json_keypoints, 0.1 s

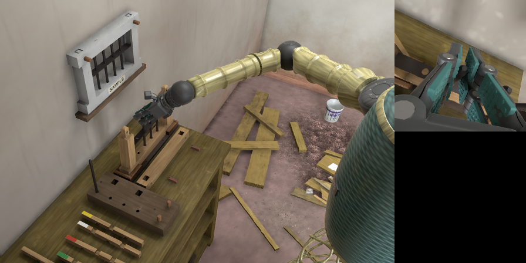R 848 -377 204, 70 -8 -71, -12 -99 0, 9. Base. Camera 489 704 1214, 9 -72 -69, -98 -17 4
{"arm": {"points": [763.8, -367.1, 288.5, 850.0, -362.8, 203.8, 846.4, -391.6, 203.7]}, "base": [0.0, 0.0, 0.000]}

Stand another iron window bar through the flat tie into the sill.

{"arm": {"points": [764.6, -367.3, 287.5, 851.3, -354.4, 202.2, 845.5, -401.2, 202.3]}}
